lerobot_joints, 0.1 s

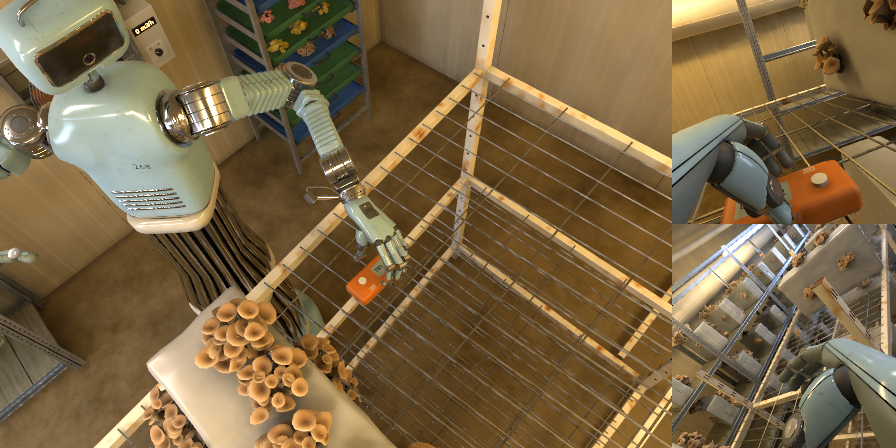R joints 66 59 -26 142 -133 84 -26, 456 -20 425, 29 95 -16, 92 -32 -23, 108, tips 16 23 126, 25 155 127, 7 155 127, -11 156 122, -28 156 103. L joints -53 30 38 129 41 -34 41, 232 516 40, 37 -19 -91, -70 -70 -14, 80, tips 16 -39 127, 25 -136 127, 6 -136 127, -11 -137 122, -28 -140 106. Torso joints 747. Camera 756 575 1062, -53 -12 -84, -2 99 -13
{"right_j1.pos": 66.4, "right_j2.pos": 59.0, "right_j3.pos": -25.8, "right_j4.pos": 142.3, "right_j5.pos": -132.6, "right_j6.pos": 84.3, "right_j7.pos": -25.9, "right_grip.pos": 100, "right_thumb_x.pos": 16.1, "right_thumb_y.pos": 22.8, "right_thumb_z.pos": 126.3, "right_index_x.pos": 24.9, "right_index_y.pos": 155.2, "right_index_z.pos": 127.3, "right_middle_x.pos": 6.5, "right_middle_y.pos": 155.1, "right_middle_z.pos": 127.3, "right_ring_x.pos": -11.4, "right_ring_y.pos": 155.8, "right_ring_z.pos": 122.5, "right_little_x.pos": -28.0, "right_little_y.pos": 155.9, "right_little_z.pos": 103.0, "left_j1.pos": -53.4, "left_j2.pos": 30.2, "left_j3.pos": 38.2, "left_j4.pos": 129.0, "left_j5.pos": 41.1, "left_j6.pos": -33.6, "left_j7.pos": 41.2, "left_grip.pos": 74, "left_thumb_x.pos": 16.1, "left_thumb_y.pos": -39.4, "left_thumb_z.pos": 127.5, "left_index_x.pos": 24.8, "left_index_y.pos": -135.9, "left_index_z.pos": 127.4, "left_middle_x.pos": 6.4, "left_middle_y.pos": -136.4, "left_middle_z.pos": 127.1, "left_ring_x.pos": -11.2, "left_ring_y.pos": -137.0, "left_ring_z.pos": 122.3, "left_little_x.pos": -27.5, "left_little_y.pos": -139.7, "left_little_z.pos": 106.1, "t1.pos": 747.1}

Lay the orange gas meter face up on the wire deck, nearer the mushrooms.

{"right_j1.pos": 66.3, "right_j2.pos": 59.1, "right_j3.pos": -25.7, "right_j4.pos": 142.3, "right_j5.pos": -132.6, "right_j6.pos": 84.3, "right_j7.pos": -25.8, "right_grip.pos": 100, "right_thumb_x.pos": 16.1, "right_thumb_y.pos": 22.8, "right_thumb_z.pos": 126.3, "right_index_x.pos": 24.9, "right_index_y.pos": 155.3, "right_index_z.pos": 127.3, "right_middle_x.pos": 6.6, "right_middle_y.pos": 155.1, "right_middle_z.pos": 127.3, "right_ring_x.pos": -11.4, "right_ring_y.pos": 155.8, "right_ring_z.pos": 122.5, "right_little_x.pos": -28.0, "right_little_y.pos": 155.9, "right_little_z.pos": 103.0, "left_j1.pos": -52.6, "left_j2.pos": 29.2, "left_j3.pos": 36.7, "left_j4.pos": 127.8, "left_j5.pos": 40.0, "left_j6.pos": -32.5, "left_j7.pos": 40.3, "left_grip.pos": 67, "left_thumb_x.pos": 16.1, "left_thumb_y.pos": -43.8, "left_thumb_z.pos": 127.4, "left_index_x.pos": 24.8, "left_index_y.pos": -131.0, "left_index_z.pos": 127.4, "left_middle_x.pos": 6.4, "left_middle_y.pos": -134.2, "left_middle_z.pos": 127.6, "left_ring_x.pos": -11.2, "left_ring_y.pos": -135.1, "left_ring_z.pos": 122.3, "left_little_x.pos": -27.5, "left_little_y.pos": -134.9, "left_little_z.pos": 106.2, "t1.pos": 747.1}
